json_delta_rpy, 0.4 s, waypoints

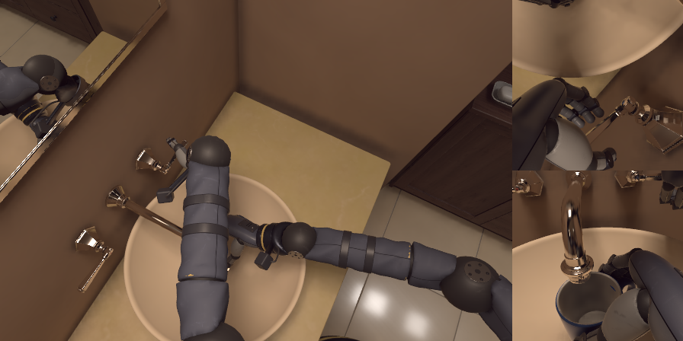R 592 295 943, -16 67 -72, 91 39 15, 72, tips 14 -1 125, 20 86 125, 3 85 125, -13 102 122, -29 104 102. L 811 308 1053, 83 40 -40, 30 30 91, 42, tips 15 -18 124, 21 -75 125, 4 -75 125, -12 -76 122, -28 -78 109. Camera 417 266 1784, 37 -14 -92, -30 -95 3

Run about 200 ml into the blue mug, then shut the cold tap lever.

{"right": {"position": {"x": 0.1, "y": 3.2, "z": 0.3}, "rotation": {"roll": 0.0, "pitch": 0.0, "yaw": 0.1}, "grip": 0.60, "thumb": {"thumb_x": 2.0, "thumb_y": 38.0, "thumb_z": -3.0}, "index": {"index_x": -0.3, "index_y": -20.4, "index_z": -2.0}, "middle": {"middle_x": 0.6, "middle_y": -10.5, "middle_z": -1.8}, "ring": {"ring_x": -1.0, "ring_y": -3.0, "ring_z": 0.0}, "little": {"little_x": 0.4, "little_y": -1.5, "little_z": 0.8}}, "left": {"position": {"x": -0.6, "y": -0.4, "z": 1.0}, "rotation": {"roll": 0.1, "pitch": -0.1, "yaw": 0.1}, "grip": 0.44, "thumb": {"thumb_x": 0.2, "thumb_y": -0.3, "thumb_z": 0.2}, "index": {"index_x": 0.0, "index_y": 0.1, "index_z": 0.5}, "middle": {"middle_x": 0.0, "middle_y": 0.4, "middle_z": 0.0}, "ring": {"ring_x": 0.0, "ring_y": 0.2, "ring_z": 0.0}, "little": {"little_x": 0.1, "little_y": 0.7, "little_z": 0.0}}}
